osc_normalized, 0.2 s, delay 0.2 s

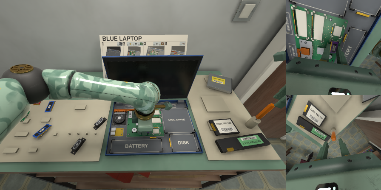R 423 -473 181, 0 -1 -100, 84 -55 0, 34. L 398 -10 29, 0 1 -100, -100 -2 0, 21. Base. Head -1 47. Camera 152 -1 508, 68 -1 -74, -1 -100 0

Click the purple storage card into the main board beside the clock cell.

[0.000, 0.000, 0.000, 0.000, 0.000, 0.000, 0.38, 0.001, 0.000, -0.003, 0.000, 0.000, 0.000, 1.00, 0.000, 0.000, 0.000, 0.000, 0.000]
